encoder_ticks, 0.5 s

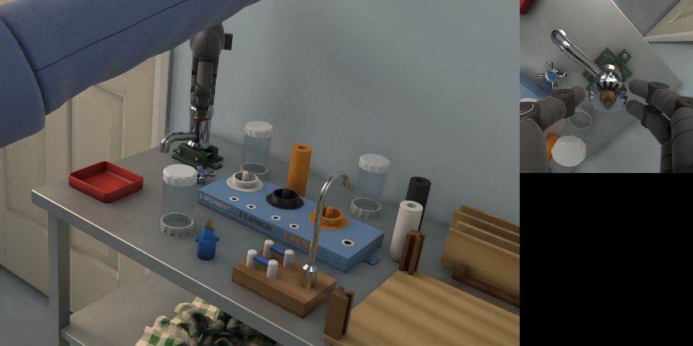R joints 108 11 -105 72 -84 20 111, 892 17 943, 0 0 -100, 78 63 0, 54, tips 0 -39 177, 15 38 178, -15 37 178. Torso joints 559. Camera -181 -831 1425, 77 49 -42, 58 -81 11
3276,2173,851,2872,1087,2277,3311,54,0,-39,177,15,38,178,-15,37,178,559

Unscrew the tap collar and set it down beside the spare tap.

3283,2173,839,2874,1098,2287,3317,44,0,-34,177,15,33,178,-15,32,178,558
